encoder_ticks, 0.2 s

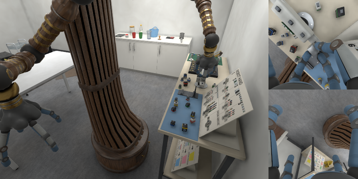R joints -13 -52 75 128 52 -102 -129, 50 -639 980, 0 0 -100, 0 100 0, 195, tips 0 -110 179, 109 0 179, 0 109 179, -109 0 179. L joints 38 89 -127 101 71 -66 -107, 642 271 928, 6 24 -97, 100 2 7, 20, tips 0 18 178, 140 0 161, 0 -21 178, -33 0 178. Torso joints 505. Base. Camera 581 -784 1448, -37 74 -56, 90 43 -3
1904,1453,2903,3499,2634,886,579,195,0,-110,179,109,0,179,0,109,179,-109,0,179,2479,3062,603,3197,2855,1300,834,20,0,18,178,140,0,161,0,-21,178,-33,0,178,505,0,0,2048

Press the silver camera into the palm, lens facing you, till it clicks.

1903,1453,2903,3499,2634,886,579,195,0,-110,179,109,0,179,0,109,179,-109,0,179,2470,3048,595,3185,2835,1300,854,5,0,0,168,140,0,161,1,7,161,-33,0,178,505,0,0,2048
